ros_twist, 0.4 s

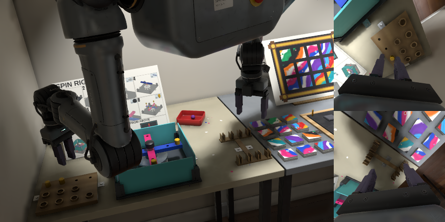R 127 -300 134, 0 0 -100, -94 -33 0, 76. L 390 278 105, 0 0 -100, -34 94 0, 29. Base. Camera -540 500 645, 75 -51 -42, -60 -79 -11

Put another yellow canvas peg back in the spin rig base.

right_twist: {linear: {x: 0.000, y: 0.000, z: 0.000}, angular: {x: 0.00, y: 0.00, z: 0.00}}
right_gripper: {position: 0.076}
left_twist: {linear: {x: 0.057, y: 0.063, z: -0.112}, angular: {x: -0.01, y: 0.01, z: 0.18}}
left_gripper: {position: 0.029}
cmd_vel: {linear: {x: 0.000, y: 0.000}, angular: {z: 0.000}}
